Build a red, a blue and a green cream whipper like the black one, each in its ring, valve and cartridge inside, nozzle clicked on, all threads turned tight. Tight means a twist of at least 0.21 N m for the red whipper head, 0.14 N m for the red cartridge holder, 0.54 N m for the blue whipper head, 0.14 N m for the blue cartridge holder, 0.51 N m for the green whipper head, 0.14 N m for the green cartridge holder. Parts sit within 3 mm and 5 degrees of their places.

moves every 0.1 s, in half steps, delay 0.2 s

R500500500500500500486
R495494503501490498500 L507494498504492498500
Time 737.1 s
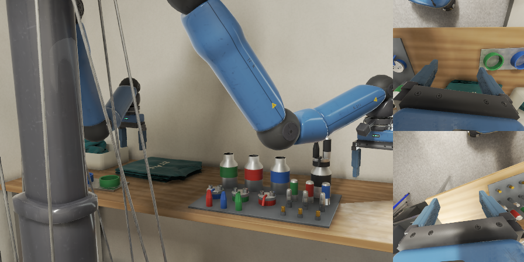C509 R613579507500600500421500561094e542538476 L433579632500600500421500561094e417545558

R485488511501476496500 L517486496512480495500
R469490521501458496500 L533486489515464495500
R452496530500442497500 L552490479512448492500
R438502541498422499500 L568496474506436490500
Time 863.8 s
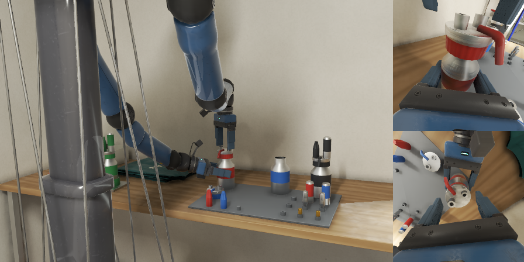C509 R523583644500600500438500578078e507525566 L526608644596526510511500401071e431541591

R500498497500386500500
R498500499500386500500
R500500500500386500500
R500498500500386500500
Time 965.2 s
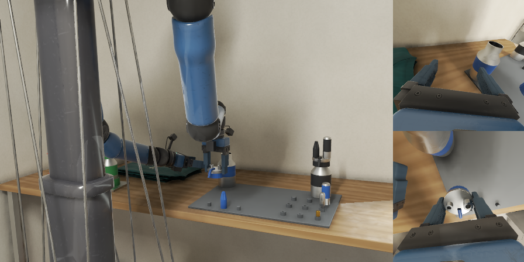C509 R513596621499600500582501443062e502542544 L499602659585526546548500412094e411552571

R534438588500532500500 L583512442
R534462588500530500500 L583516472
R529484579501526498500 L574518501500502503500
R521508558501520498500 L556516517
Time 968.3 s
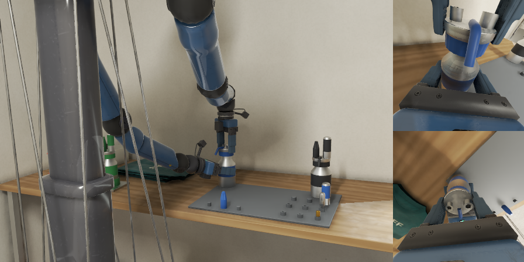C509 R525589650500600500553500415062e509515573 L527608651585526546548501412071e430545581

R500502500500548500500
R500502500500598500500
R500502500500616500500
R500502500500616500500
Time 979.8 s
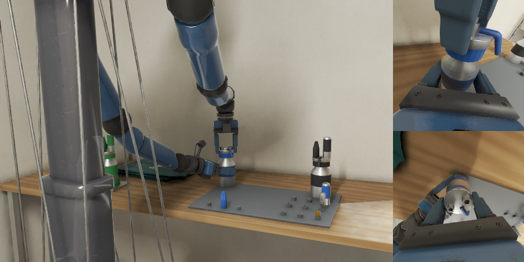C509 R524590650500600500600500503062e509516573 L527608651585526546548500412071e430545581

R498500499500500500516
hold
hold
hold
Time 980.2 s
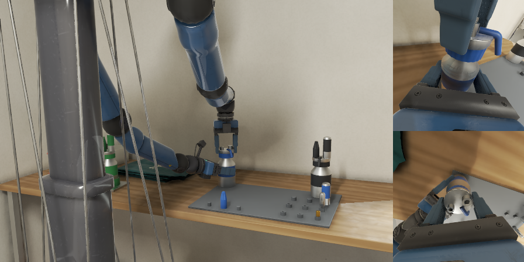C509 R524590650500600500600500503062e509516573 L527608651585526546548501412071e430545581

hold
hold
R503494500500488500500
R502484501500446500500
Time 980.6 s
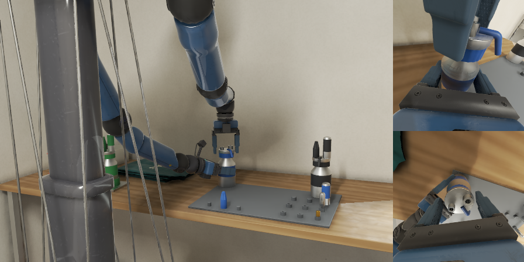C509 R524590650500600500600500503078e509516573 L527608651585526546548501412071e430545581

R500474500500406500500
R498470499500388500500
R498472499500384500500
R500484500500386500500
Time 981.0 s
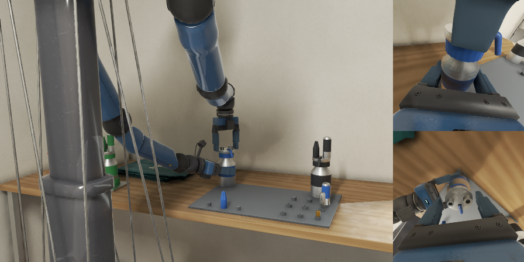C509 R524584650500600500574500568078e509517572 L527608651585526546548501412071e430545581

R501496498500390500500
R501498498500392500500
R498500499500394500500
R500500500500392500500
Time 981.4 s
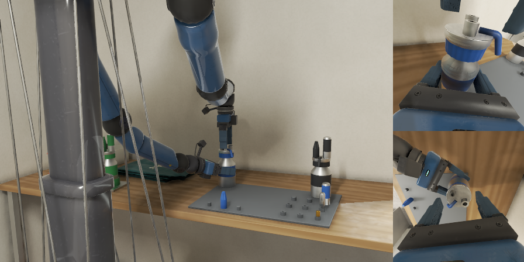C509 R524583650500600500509500600078e509518571 L527608651585526546548501412071e430545581

R500500500500392500500
R500498500500392500500
R498500499500394500500
R498500499500392500500
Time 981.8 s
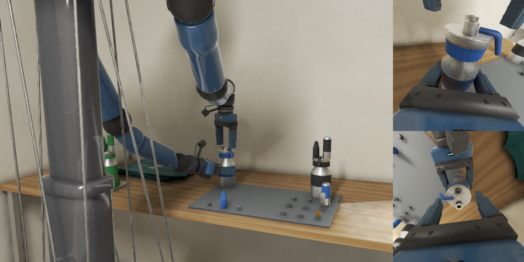C509 R524583650500600500434500575078e509518572 L527608651585526546548501412071e430545581

R500500500500392500500
R500498500500392500500
R501502498500392500500
R500514497500388500500
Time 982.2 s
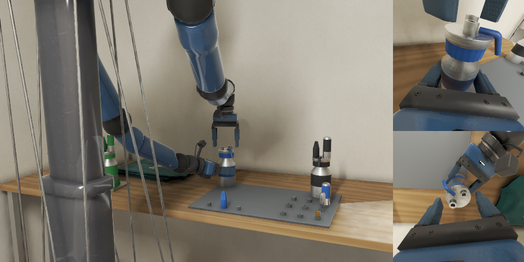C509 R524583650500600500400500503078e509517572 L527608651585526546548501412071e430545581

R498526499500386500500
R500530500500384500500
R500526500500396500500
R500514500500438500500
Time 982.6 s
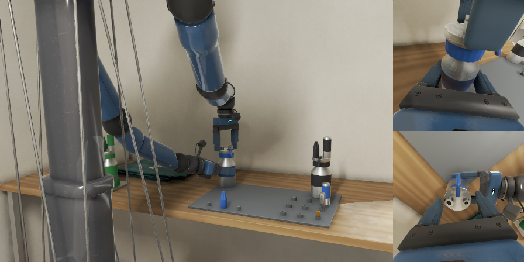C509 R524588650500600500433499426078e509516573 L527608651585526546548501412071e430545581

hold
hold
R498498499500500500500
hold
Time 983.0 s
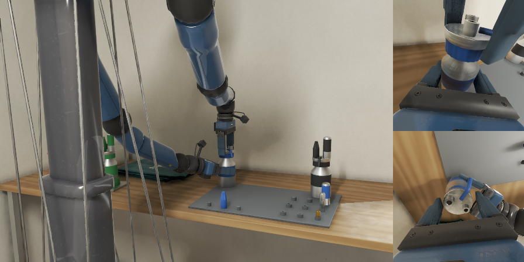C509 R524590650500600499456499410078e509515573 L527608651585526547548501412071e430545581

R500500500500500500474
hold
hold
hold
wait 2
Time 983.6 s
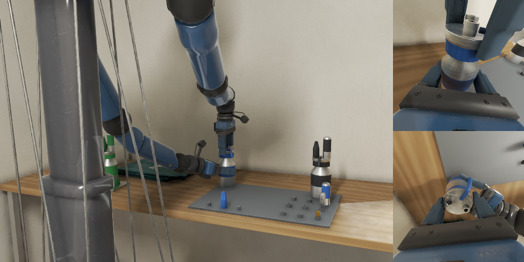C509 R524590650500600499456499410062e509515573 L527608651585526546548501412071e430545581

R500498497500510500500
R500498497501552498500
R498498499501592498500
R498498499501608498500
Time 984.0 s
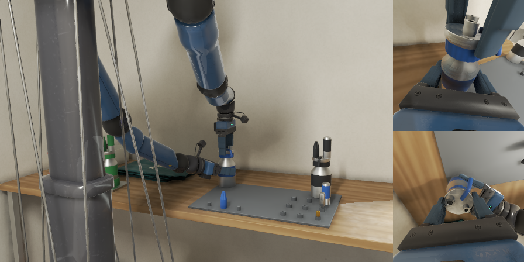C509 R524590650500600500449500414062e509516573 L527608651585526546548501412071e430545581

R498498499501612498500
R501500498500612500500
R501500498500612500500
R501498498500612497500
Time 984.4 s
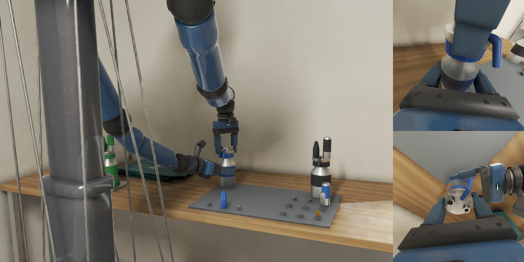C509 R524590650500600500402500479062e509516573 L527608651585525546548501412071e429545581

R500498497498612499500
R500500497498612499500
R500498497498612499500
R498498499498612499500 L502500501
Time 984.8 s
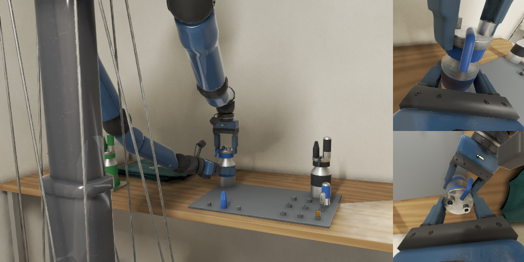C509 R524590650500600500419500559062e509516573 L527608651585526546548501412071e430545581

R498498499498612499500
R500498497498612499500
R500498497500612500500
R497498497499612502500
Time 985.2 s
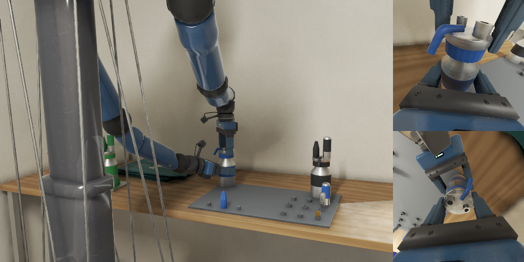C509 R525590650500600500491500600062e509516573 L527608651585526546548500412071e430545581

R497498497497612500500
R497498497497612500500
R498498499499610502500
R498498499499610502500
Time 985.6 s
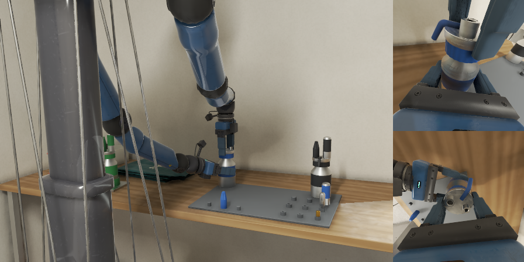C509 R525590650500600500569500572062e509516573 L527608651585526546548500412071e430545581

R498498499499602502500
R498498499499562502500
hold
hold
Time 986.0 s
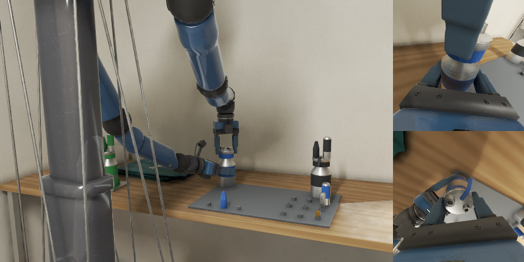C509 R525591650500600500600500502062e509515573 L527608651585526546548501412071e430545581

R498498499499500502516
hold
hold
hold
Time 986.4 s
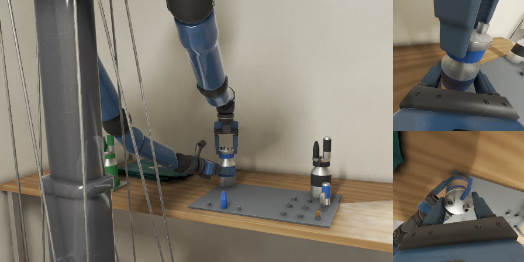C509 R525591650500600500600500501062e509515573 L527608651585526546548501412071e430545581

hold
R500492500500494500500
R500478500500488500500
R500470500500484500500
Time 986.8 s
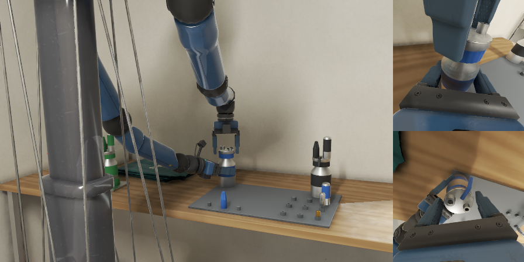C509 R524590650500600499600500502078e509515573 L527608651585526546548501412071e430545581

R500470500500482500500
R500478500500458500500
R500490500500422500500
R500498500500398500500
